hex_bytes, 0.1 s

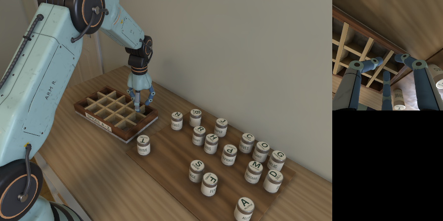R -97 604 807, -3 100 0, 81 3 -58, 38, tips 0 -22 146, 26 12 149, -28 13 149. Base. Camera 678, 1 62 79, 100 -1 0

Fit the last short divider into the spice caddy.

8018017A6800800800C198008008007C17F37F686D7EB7F0800800800
